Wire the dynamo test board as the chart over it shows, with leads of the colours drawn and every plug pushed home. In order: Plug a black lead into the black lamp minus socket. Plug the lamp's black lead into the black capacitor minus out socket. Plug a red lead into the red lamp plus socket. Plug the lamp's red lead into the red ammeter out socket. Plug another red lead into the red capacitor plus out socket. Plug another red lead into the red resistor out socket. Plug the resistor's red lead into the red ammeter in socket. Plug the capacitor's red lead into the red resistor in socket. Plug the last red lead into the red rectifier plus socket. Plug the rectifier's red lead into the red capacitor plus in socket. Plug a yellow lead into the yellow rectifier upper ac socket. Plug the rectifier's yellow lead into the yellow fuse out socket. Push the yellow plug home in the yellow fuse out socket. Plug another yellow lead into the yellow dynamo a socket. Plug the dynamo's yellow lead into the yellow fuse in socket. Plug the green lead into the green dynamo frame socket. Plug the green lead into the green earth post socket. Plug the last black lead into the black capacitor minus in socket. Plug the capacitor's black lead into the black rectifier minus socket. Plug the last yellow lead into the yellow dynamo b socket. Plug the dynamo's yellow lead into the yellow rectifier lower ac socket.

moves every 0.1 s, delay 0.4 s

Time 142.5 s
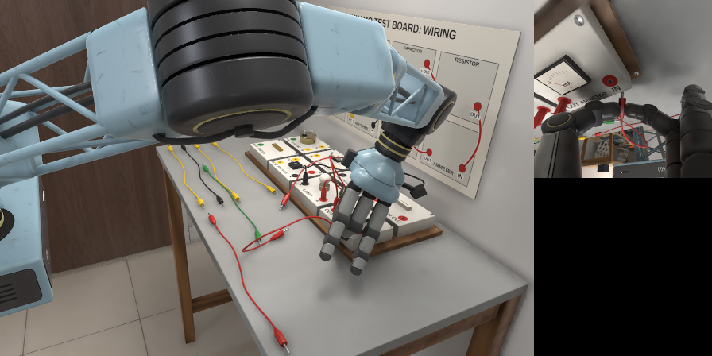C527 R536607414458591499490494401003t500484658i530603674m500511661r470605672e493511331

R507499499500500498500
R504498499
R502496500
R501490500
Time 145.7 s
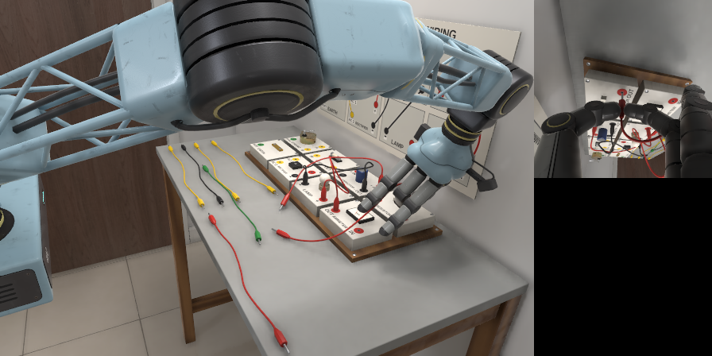C527 R574600427479593529417499444003t500484658i530603674m500511661r470605672e496511340

R500505500506500503500t500509495m500486492
R499506501t500510494m500484490
R498505502t500509495i500505497m500485491
R497505503
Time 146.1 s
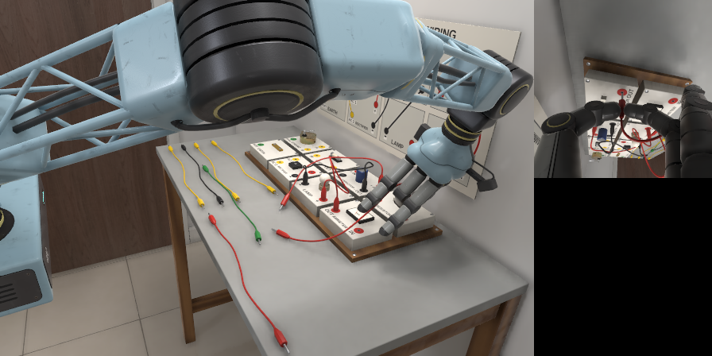C527 R573600427479593530417500444003t500484658i530603674m500511661r470605672e496511340

R499505500
R501504499
R500503500499500501500
R500504500497500505500
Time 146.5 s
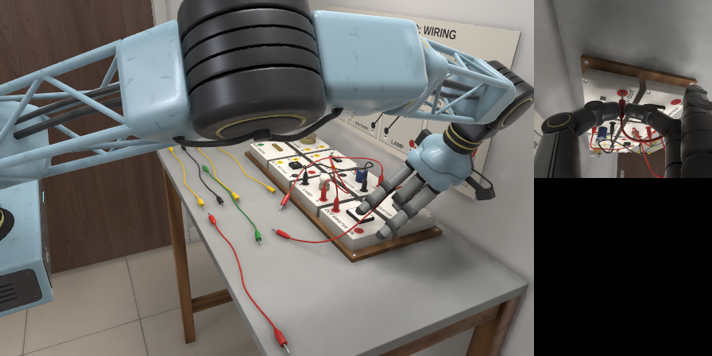C527 R573602428477591534418500443003t500484659i530605672m500511661r470605672e497515337

R501504500495500508500t500510494m500484490
R500505501496500506500t500512493m500481488
R500505501498500503500t500513492m500478486
R499503500499500501500t500515491m500476484
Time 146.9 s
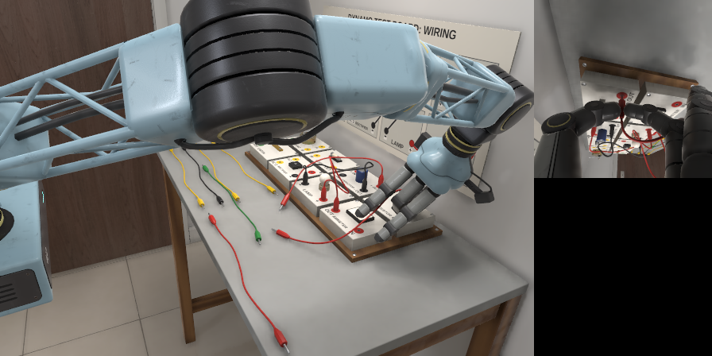C527 R573604428476591533417498444003t500484658i530608670m500511661r470605672e497516338

R500502500t500517489m500474481
Rt500518488m500472479
hold
hold
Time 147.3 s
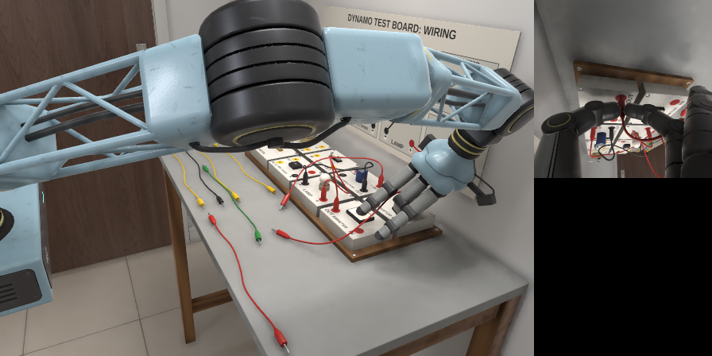C527 R573605428469590529418490444003t500484658i530608670m500511661r470605672e500519344

hold
hold
R499502500t500521486m500468475
R499503500t500524483m500464470
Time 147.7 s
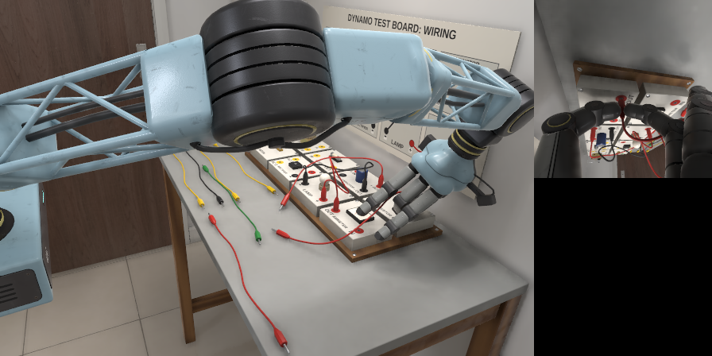C527 R573605428469591529418490444003t500485658i530608670m500511661r470605672e500519344

Rt500524482m500463468
R500504499
hold
hold
hold
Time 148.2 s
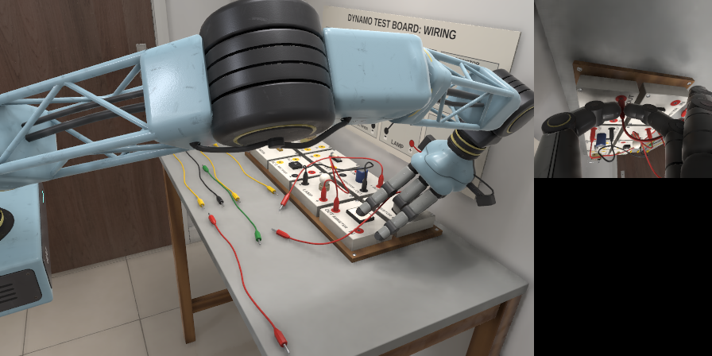C527 R573606428469591529418490444003t500485659i530608670m500511661r470605672e500519344

hold
hold
hold
hold
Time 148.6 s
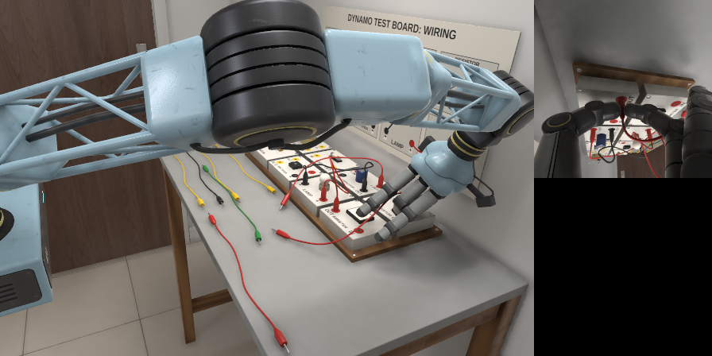C527 R573606428469591529418490444003t500485659i530608670m500511661r470605672e500520344

R499502499
R499503500
R500503500
R500504499
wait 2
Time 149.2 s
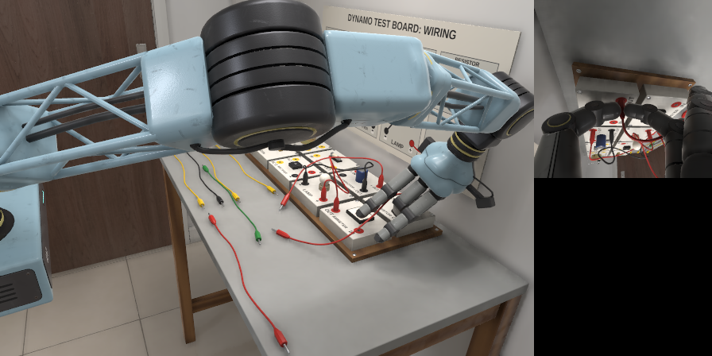C527 R573607428469591529418490444003t500485659i530608670m500511661r470605672e500520344

hold
R500505500
hold
R500506500
R500507500
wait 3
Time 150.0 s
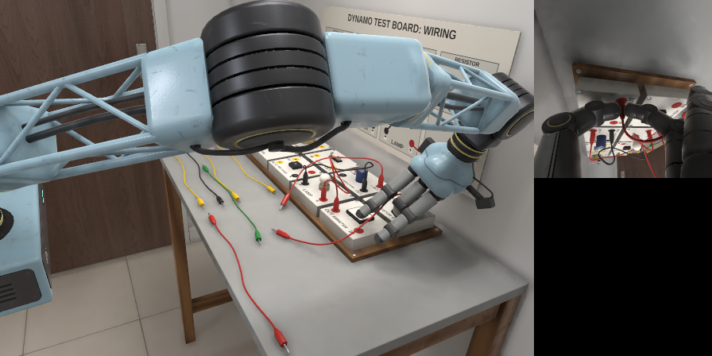C527 R573607428469591529418490444003t500485659i530608670m500512661r470605672e501520344

R500506500t500513492m500478487r500501499
R500505500t500501500m500499500r500501500
R500504500t500499500m500500501
Rm500501500r500502499
Rt500498500
Ri500501499m500502499
Rt500495500i500502499m500506500r500502499
Rt500494499i500507495m500508499r500510493
Rt500496499i500511492m500506499r500513491
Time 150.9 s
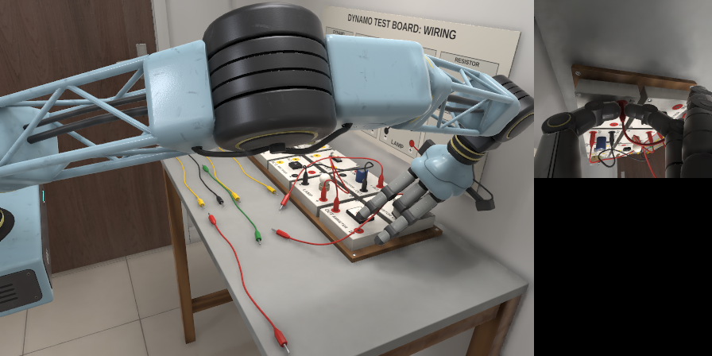C527 R573608428469591529418490444003t500484659i530608670m500512662r470605672e501521344

Ri500507495r500509493
R500498499i500506495r500506496
R505492493i500506495r500505496
R509484487i500508493
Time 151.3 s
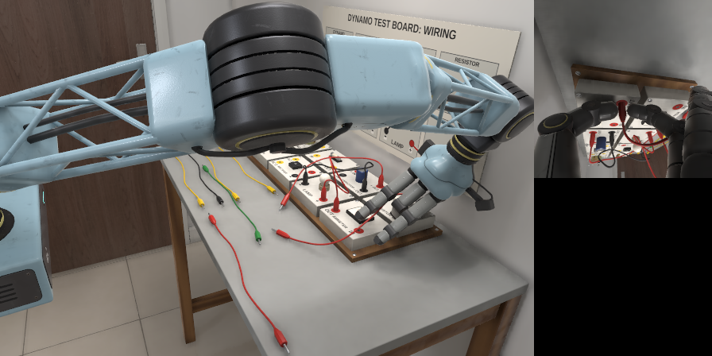C527 R573608428469591529418490444014t500480658i530611668m500518661r470610669e501521344

R507477489i500509492r500508493e499501494
R503471494i500505496e498500493
R495468498499499500500i500505496
R486467501499497499500i500503497
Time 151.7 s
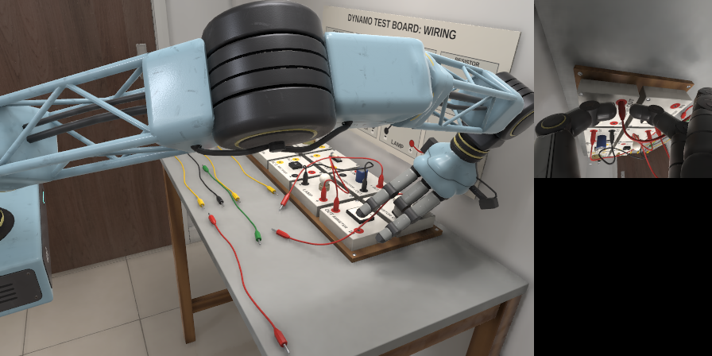C527 R575606426469591529418490444017t500479657i530617663m500519660r470618663e501520344

R469469503499494498500r500503497
R455473503498492498500
R444475503497490498500i500503497r500503497
R438477505497488497500
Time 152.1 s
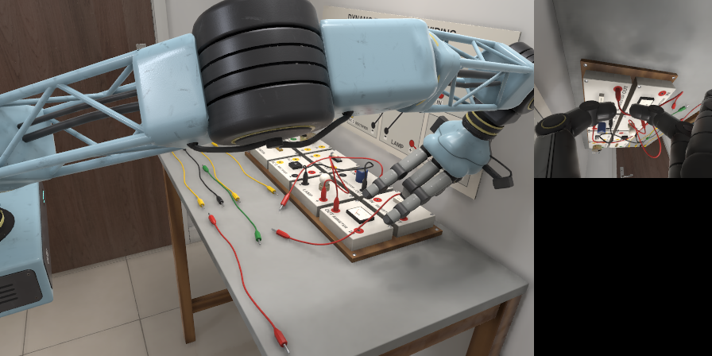C527 R574593423469591528418490443017t500478658i530624658m500519660r470622659e499518342

R435483505497488497500r500504496
R433492504498488497500
R435507505498488497500
R438521504498488498500
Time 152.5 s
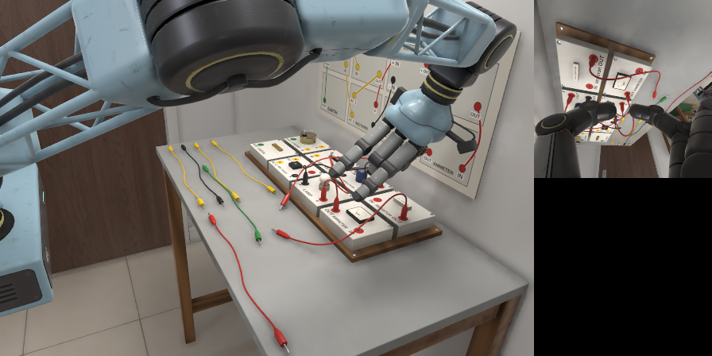C527 R554581425470593521426491434017t500478658i530622660m500519660r470622659e491503334

R446536504499490498500
R455547503499492498500
R471553502499495499500
R487554502500497500500
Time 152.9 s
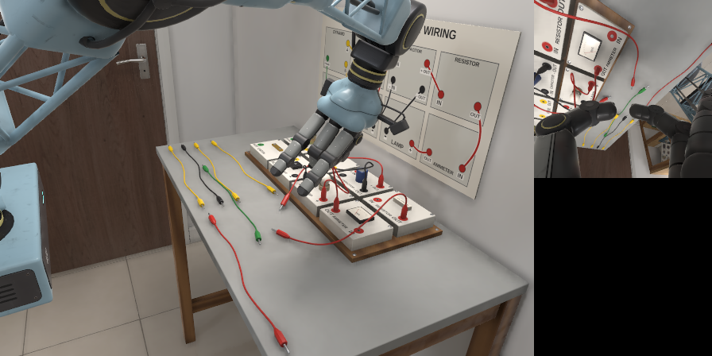C527 R529580426473595513437493423017t500478658i530622660m500519660r470622659e479488327

R496545500
R498531499
R499515500
hold
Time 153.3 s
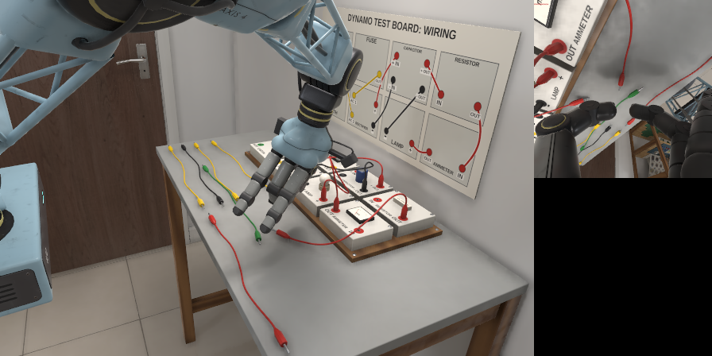C527 R510598427475597508446493416017t500478658i530622660m500519660r470622659e478489326

hold
hold
hold
R501507500500499500500
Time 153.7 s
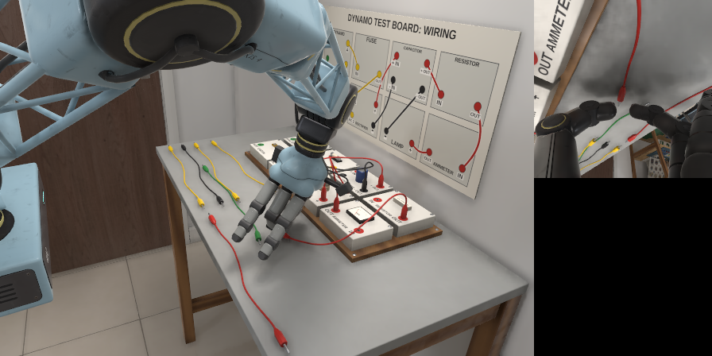C527 R509613427475596508447493415017t500478658i530622660m500519660r470622659e483495327

R500514499500498500500
R500515499500498500500
R500512499500498500500
R500510500
R500509500
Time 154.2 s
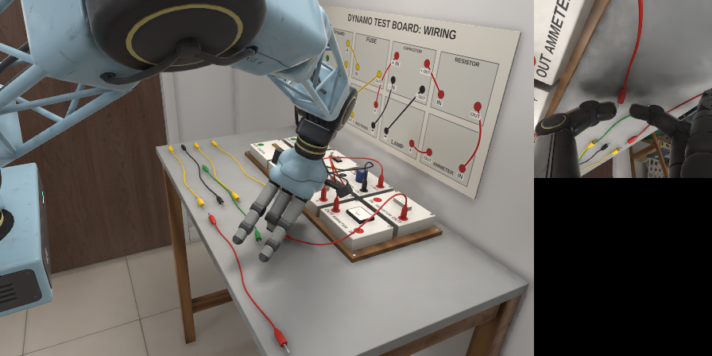C527 R509615427475596508448493415017t500478658i530622660m500519660r470622659e484496327

R500505500
hold
Rt500500501
hold
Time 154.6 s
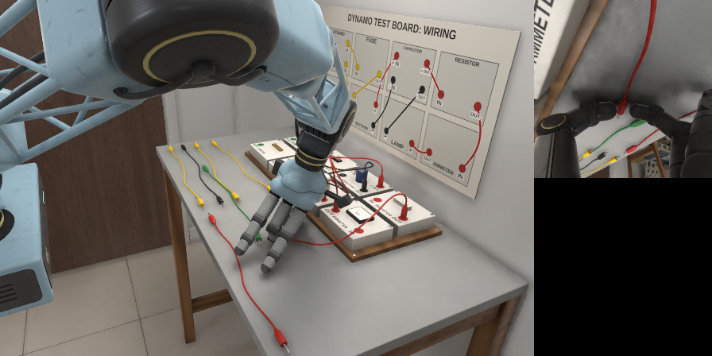C527 R509620427474596507450493414017t500478658i530622660m500519660r470622659e486500328

Rt500501501i500503497m500498500r500503497
R499499500t500504501m500495500
R499497500
Rt500504501i500503497m500495500r500503497
R500499500t500504500m500495500
Rt500504500m500495500
Rt500504500m500495500
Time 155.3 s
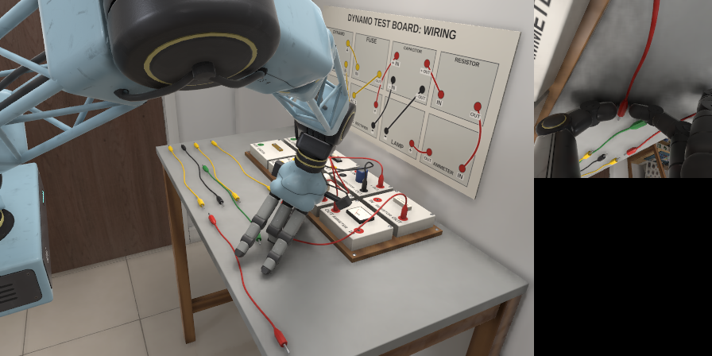C527 R509621427475596507450493414015t500480657i530622660m500518660r470622660e486500328

Rt500501498m500497498
R500498500t500501498i500501499m500496497r500502499
R500488500t500503498m500494497r500500499
R500473500t500504498i500499501m500494497r500499501
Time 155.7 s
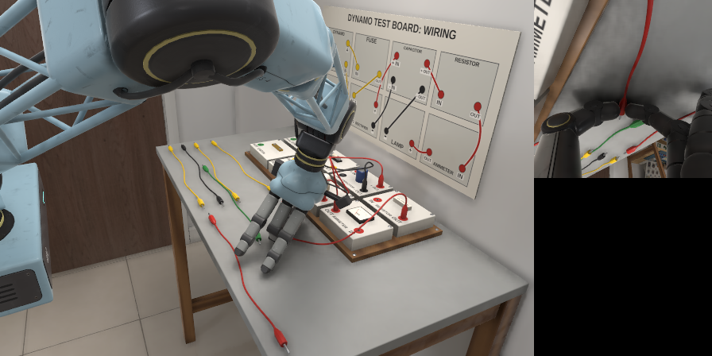C527 R509620427474596507450493414005t500484658i530621661m500513660r470621661e486500328

R500457499t500505498i500499501m500493497r500495504
R500446500i500499501r500492506
R500441500t500506497i500498501m500492496r500495504
R500441500499501501500i500497502m500491495r500495503
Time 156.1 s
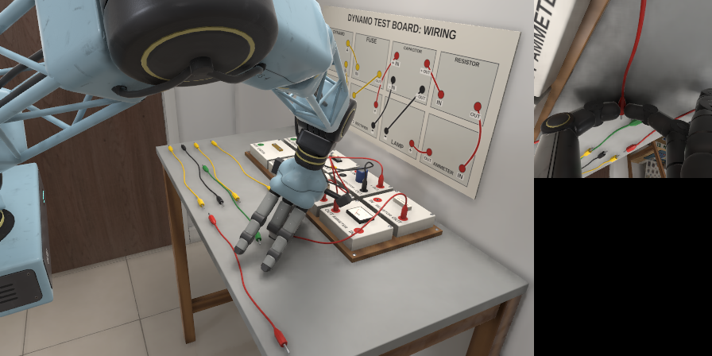C527 R509618427474596507450493414004t500484658i530619662m500511660r470621660e485498327

R501450500499503500500t500507496m500490494r500495504
R503462499499507498500i500494504m500489494
R506477496497514496500i500493505m500488494r500494504
R510488493494521494500t500508495i500493505m500488493r500498501
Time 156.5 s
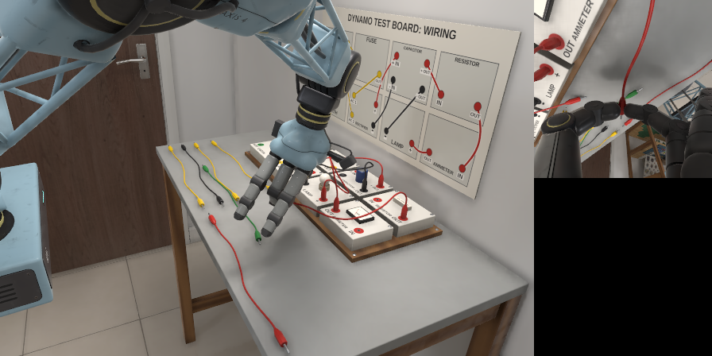C527 R509599427475597507450494414004t500484658i530618663m500511660r470615665e477487325

R512495492492526493500i500494504m500487493
R513498492490529492500t500509495i500495503m500486492r500497501
R514499491489530493500r500495503e484474528
R515500491488531494500t500510494i500496502m500485491r500494504e490480531
